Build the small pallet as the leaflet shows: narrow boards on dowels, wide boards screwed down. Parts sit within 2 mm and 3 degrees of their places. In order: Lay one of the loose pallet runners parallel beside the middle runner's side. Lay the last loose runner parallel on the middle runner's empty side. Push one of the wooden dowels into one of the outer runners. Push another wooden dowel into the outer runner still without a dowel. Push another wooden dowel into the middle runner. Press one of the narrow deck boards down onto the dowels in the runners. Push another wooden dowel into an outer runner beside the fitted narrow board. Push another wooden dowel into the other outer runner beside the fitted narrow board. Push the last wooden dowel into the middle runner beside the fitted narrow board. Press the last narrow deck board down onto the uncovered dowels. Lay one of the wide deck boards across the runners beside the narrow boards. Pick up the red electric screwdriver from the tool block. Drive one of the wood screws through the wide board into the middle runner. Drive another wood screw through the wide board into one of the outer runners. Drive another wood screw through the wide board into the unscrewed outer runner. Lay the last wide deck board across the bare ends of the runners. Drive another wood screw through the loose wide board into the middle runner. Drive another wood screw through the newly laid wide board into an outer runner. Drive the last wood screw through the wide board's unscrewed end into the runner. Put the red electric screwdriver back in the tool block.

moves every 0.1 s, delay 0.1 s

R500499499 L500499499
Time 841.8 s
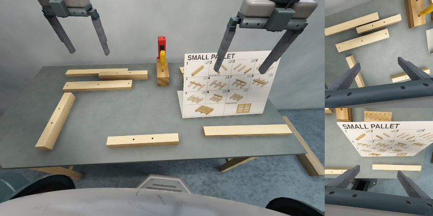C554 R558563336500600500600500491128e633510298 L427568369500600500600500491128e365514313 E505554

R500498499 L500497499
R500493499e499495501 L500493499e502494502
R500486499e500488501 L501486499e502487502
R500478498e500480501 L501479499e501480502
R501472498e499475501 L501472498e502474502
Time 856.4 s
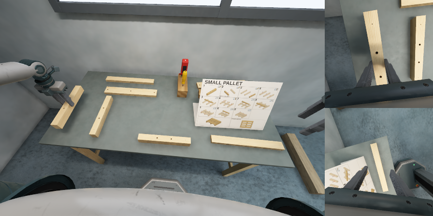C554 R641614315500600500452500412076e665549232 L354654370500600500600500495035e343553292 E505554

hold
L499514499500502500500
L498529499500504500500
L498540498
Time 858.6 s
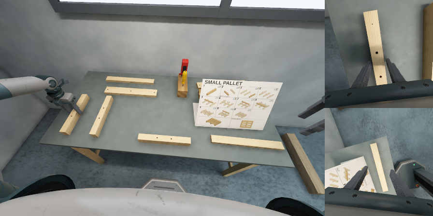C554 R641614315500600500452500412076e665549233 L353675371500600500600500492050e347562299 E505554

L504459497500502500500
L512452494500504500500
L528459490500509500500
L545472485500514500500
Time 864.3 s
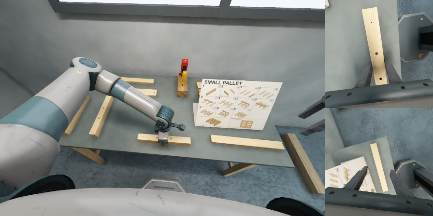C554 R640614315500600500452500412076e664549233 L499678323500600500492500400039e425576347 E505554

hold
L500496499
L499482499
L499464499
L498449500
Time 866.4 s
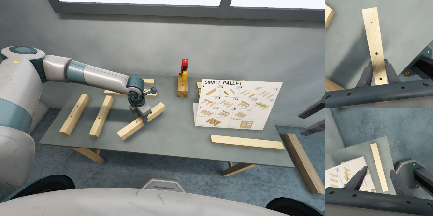C554 R640615314500600500452500412076e664549232 L470657344500600500566500425035e389561338 E505554

L467499522500475500500
L467498522500475500500
L467498522500475500500
L467499522500475500500
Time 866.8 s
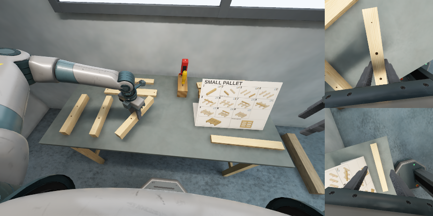C554 R640614314500600500452500412076e665549232 L460656351500600500585500447035e380560334 E505554

L467500521501475500500
L469507520501477500500
L472515517501479500500
L481527512500485500500
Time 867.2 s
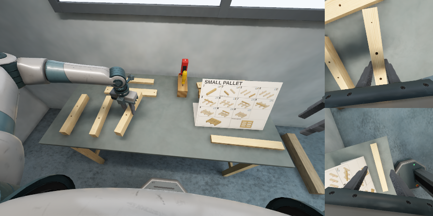C554 R640614314500600500452500412076e665549232 L449657358500600500596500472035e374560329 E505554

L489536507e504518500
L495542502e509521503
L498540500e511520504
L499529499
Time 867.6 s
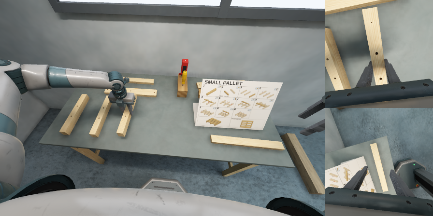C554 R641614314500600500452500412076e665549232 L444668363500600500599500489035e374566328 E505554

hold
hold
hold
hold
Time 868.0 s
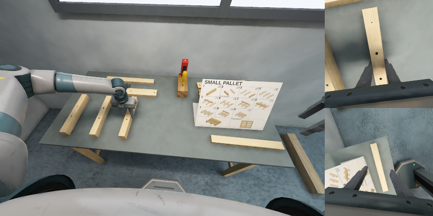C554 R640614314500600500452500412076e665549232 L443675362500600500599500489035e375569328 E505554

L499501500500498500500
L499503500500497500500
L499504499
L499504499
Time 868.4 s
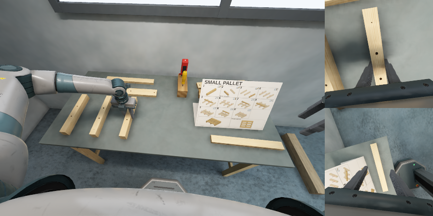C554 R640615314500600500452500412076e665549232 L443676363500600500600500490035e375570328 E505554

L499504499
L499503499
hold
hold
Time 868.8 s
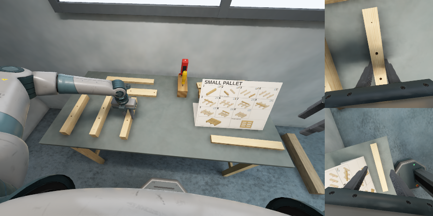C554 R640614314500600500452500412076e665549232 L443678363500600500600500491035e376571328 E505554

hold
L500500499500500500515
hold
hold
L499500499
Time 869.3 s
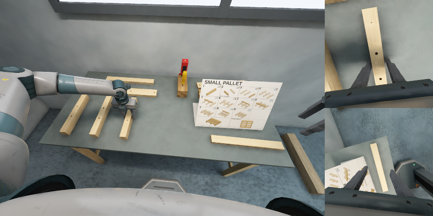C554 R640615314500600500452500412076e665549232 L443678363500600500600500491050e376571329 E505554

L499491499
L499474499
L500457500
L502447500
L512446501e501471506
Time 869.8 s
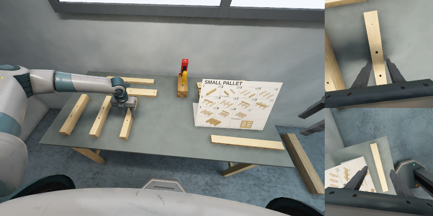C554 R640615314500600500452500412076e665549232 L443672363500600500600500491050e374568328 E505554

L527450503
L542456505500501500500
L554461506
L559463508500502500500
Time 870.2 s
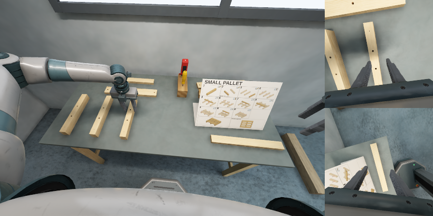C554 R641614315500600500452500412076e665549233 L451656364500600500600500491050e377560332 E505554

L562465508e551486529
L563465508500502500500e555484528
L563466507500502500500e557482526
L563466507500503500500
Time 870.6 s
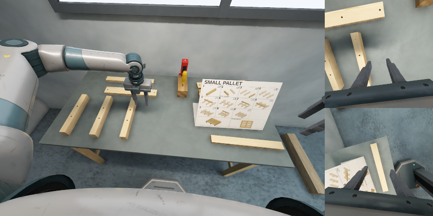C554 R640615314500600500452500412076e664549232 L470645367500600500599500489050e392555340 E505554

L562466508500504500500
L562466508
L562466508
L560468507500501499500
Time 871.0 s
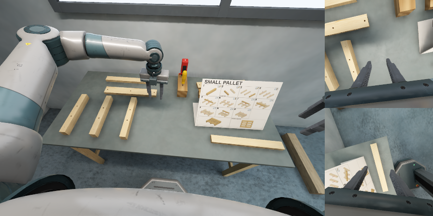C554 R640614314500600500452500412076e664549232 L490633369499600500599501486050e410549347 E505554

L554470506e554486508
L541477504e542489505
L524486502e524493502
Le513497501
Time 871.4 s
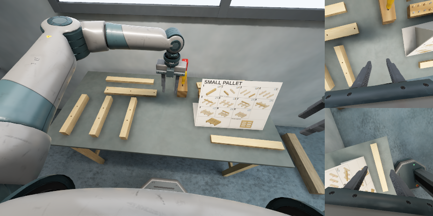C554 R640615314500600500452500412076e664549232 L508624372499600499599501485050e427545350 E505554

hold
hold
hold
hold
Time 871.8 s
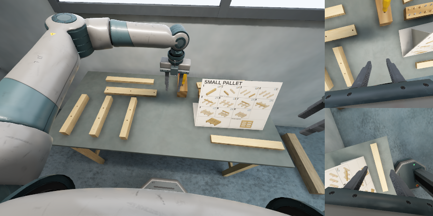C554 R640614314500600500452500412076e664549232 L511623372500600500599500485050e430544350 E505554

B505496500
B514489500
B523480500
B532473500
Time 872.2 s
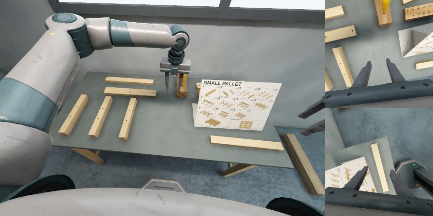C554 R640614315500600501452501412076e666549235 L512622373500600500599500485050e432544353 E505554

B539467500
B545463500
B548460500
B549459501
